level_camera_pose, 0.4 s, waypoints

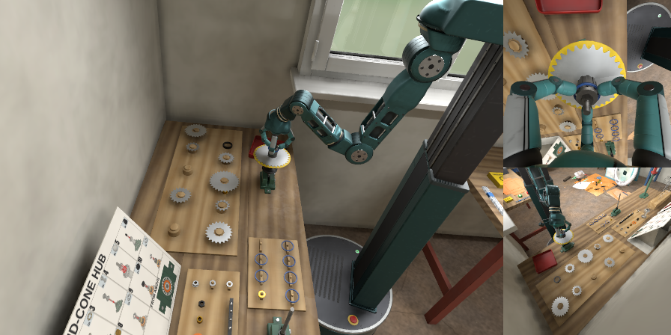R 162 741 957, -1 100 -2, 71 -1 -70, 36, tips 0 -27 136, 23 13 136, -23 13 136. Base. Camera 914, 7 66 75, 99 -11 0
R541685489499600498571499430036t500500500i500500500m500500500 B500500500

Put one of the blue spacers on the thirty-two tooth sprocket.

R541688489500600498571499430021t500507496i490494494m510494494
